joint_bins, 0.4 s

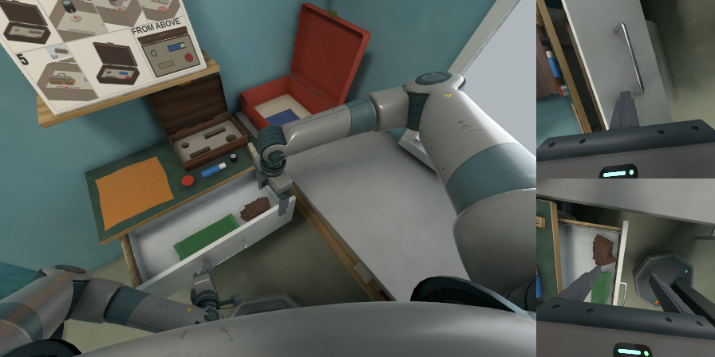R joints 79 26 -107 114 72 -74 157, 485 -72 296, 0 0 -100, -91 -42 0, 110. L joints 31 31 -119 112 -30 -102 33, 356 179 113, 78 15 -60, -60 -10 -80, 0. Torso joints 788. Base. Head -8 55. Camera 126 -10 938, 56 -8 -82, -14 -99 0

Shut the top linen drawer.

128 128 128 126 128 128 127 218 141 143 143 120 138 160 123 0 128 128 128 128 128 128
